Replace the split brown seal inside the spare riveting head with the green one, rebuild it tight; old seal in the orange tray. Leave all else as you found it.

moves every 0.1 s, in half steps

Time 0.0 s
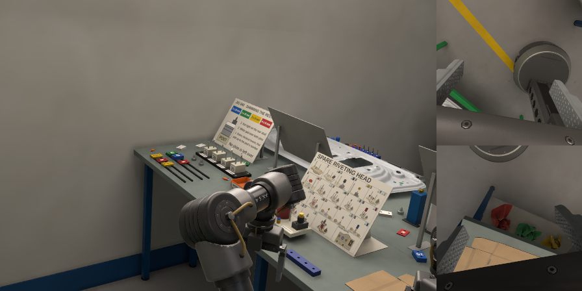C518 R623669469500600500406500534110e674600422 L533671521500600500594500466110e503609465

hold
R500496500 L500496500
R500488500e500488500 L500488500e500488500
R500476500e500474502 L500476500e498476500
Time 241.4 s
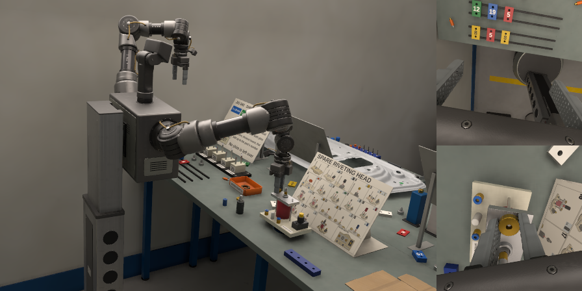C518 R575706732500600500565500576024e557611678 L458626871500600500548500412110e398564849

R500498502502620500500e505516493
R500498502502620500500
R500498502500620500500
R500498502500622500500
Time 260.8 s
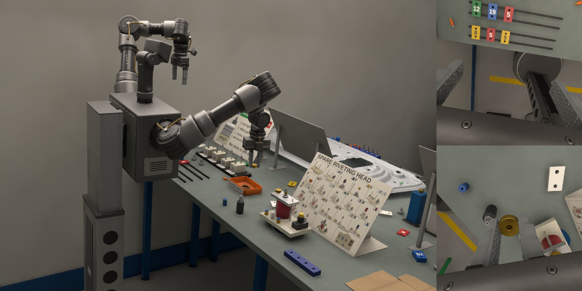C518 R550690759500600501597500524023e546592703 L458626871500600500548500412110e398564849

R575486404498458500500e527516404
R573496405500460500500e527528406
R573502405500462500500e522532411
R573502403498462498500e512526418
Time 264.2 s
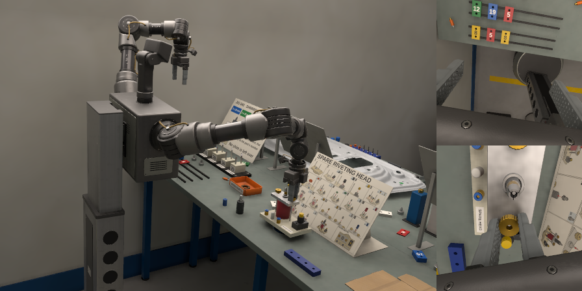C518 R587705712500600500564500577023e556613664 L458626871500600500548500412110e398564849

R500502500500620500500
R500502500500620500500
R500502500500622500500e503514496
R500502500500622500500
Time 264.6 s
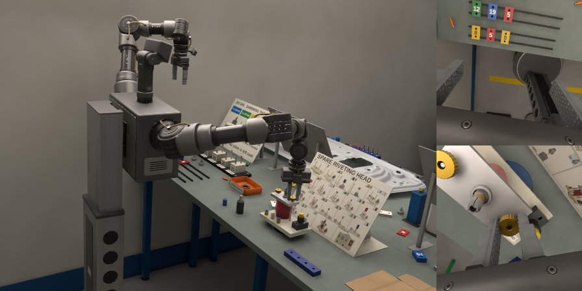C518 R587705712500600500600500492023e557617663 L458626871500600500548500412110e398564849

R500502500500622500500
R500502500500620500500e500502500
R500502500500622500500
R500502500500622500500e500502500
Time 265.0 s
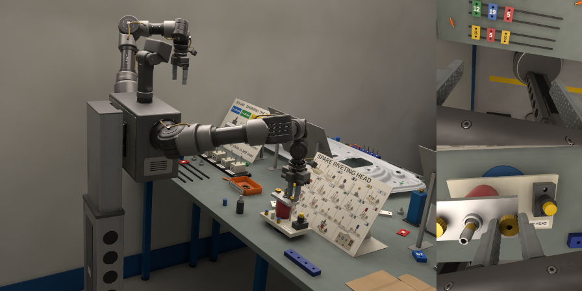C518 R587705712500600500559500420023e557618662 L458626871500600500548500412110e398564849

R500502500500622500500e498494500
R500502500500622500500
R500502500500622500500
R500502500500622500500e500500500
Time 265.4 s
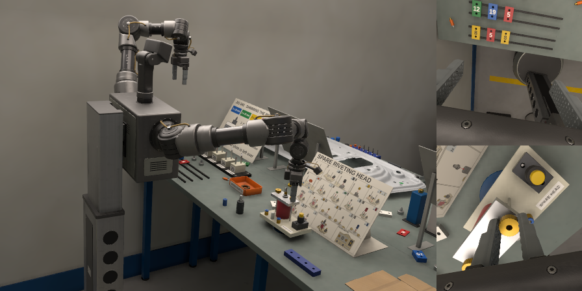C518 R587705712500600500478500403023e558619662 L458626871500600500548500412110e398564849

R500502500500622500500e498492500
R500502500500622500500
R500502500500620500500e500500500
R500502500502622500500
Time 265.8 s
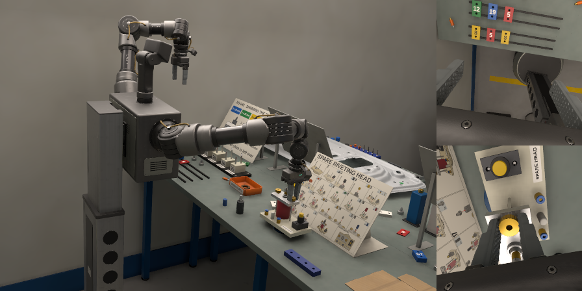C518 R587705712500600500417500444023e557618662 L458626871500600500548500412110e398564849

R500502500500620500500e500502498
R500502500500622500500e498492502
R500502500500622500500
R500502500500620500500
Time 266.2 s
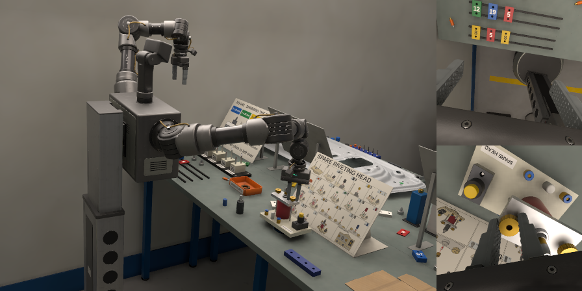C518 R587705712500600500407500537023e557618663 L457626871500600500548500412110e398564849

R500502500502620500500e500500498
R500502500502620500500
R500502500500622500500e502506502
R500502500500614500512
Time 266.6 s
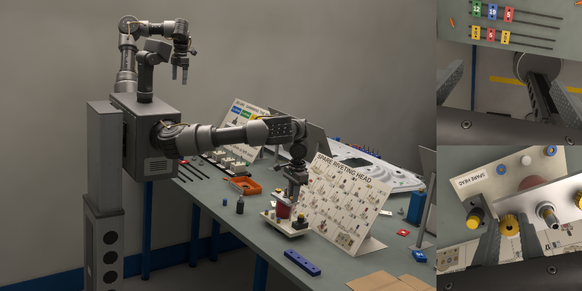C518 R587705712500600500466500594023e558619662 L458626871500600500548500412110e398564849

R500502500500574500500
R500502500500530500500
hold
R500500502500492500500
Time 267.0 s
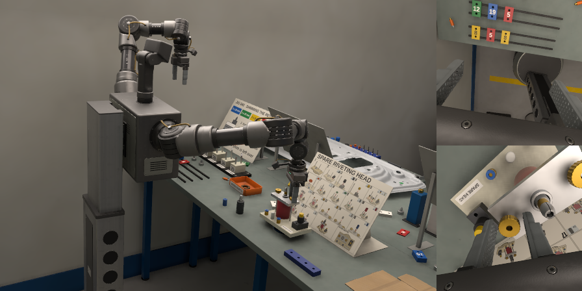C518 R587706712500600500488500599035e558621662 L458626871500600500548500412110e398564849

R500500500500452500500e498490502
R500500500500410500500
R500498500502386500500
R498498500500380500500e497484504
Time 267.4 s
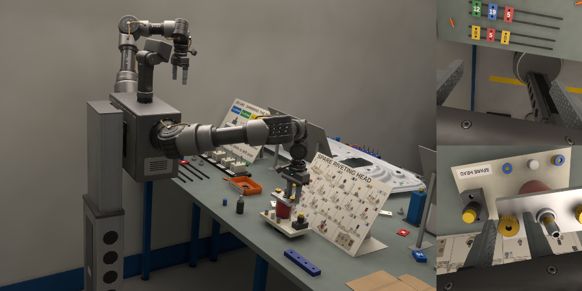C518 R587706712500600500432500574035e558619662 L458626871500600500548500412110e398564849

R500498500500382500500
R500498500500380500500e495478509
R500500500500380500500
R500500500500380498500
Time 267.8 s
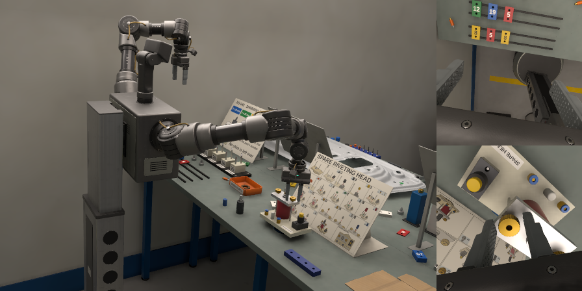C518 R587706712500600500400500498035e557615664 L458626871500600500548500412110e398564849

R500500500500380500500e500498502
R500500500500380500500
R500500500500380500500
R500498500500380500500e500500498
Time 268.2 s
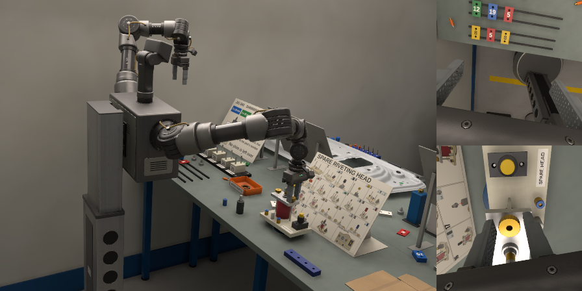C518 R587706712500600500427500431035e556614664 L458626871500600500548500412110e398564849

R500498500500380500500
R500500498500382500500e500502498
R500500500500380498500
R500500500500380500500
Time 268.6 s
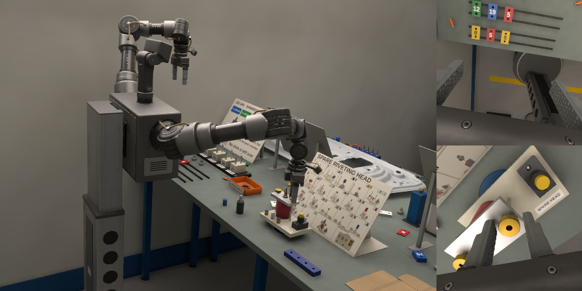C518 R587706712500600500504500400035e556614664 L458626871500600500548500412110e398564849

R500498500500380500500e500500498
R500500500500382500500
R500500500500380500500
R500500500500382500500e502506496
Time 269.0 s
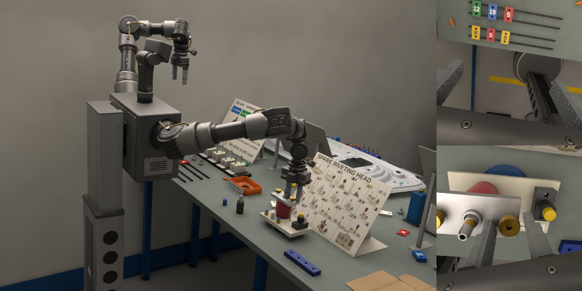C518 R587705712500600500584500445035e556613665 L458626871500600500548500412110e398564849

R500500500500380500500
R500500498500382500500
R500498500500380500500e500502498
R498498500500380500500
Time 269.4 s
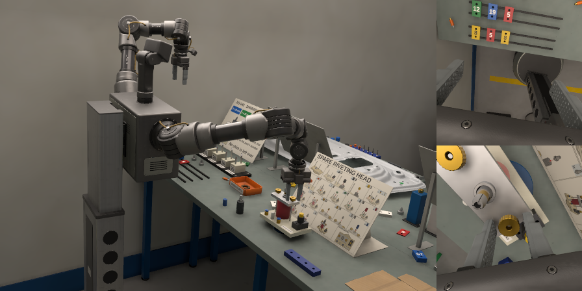C518 R587705712500600500596500526035e556614664 L458626871500600500548500412110e398564849

R500500500500382500500
R500500500500390500483e500500500
R500500500500428500500
R500500498500470500500
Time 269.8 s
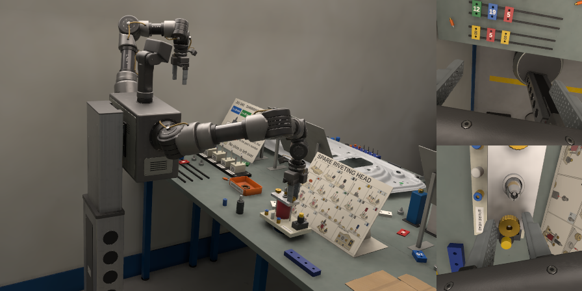C518 R587705712500600500562500578025e556614664 L458626871500600500548500412110e398564849

R500498500500494500500
R500500500
hold
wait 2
R500500500500548500500
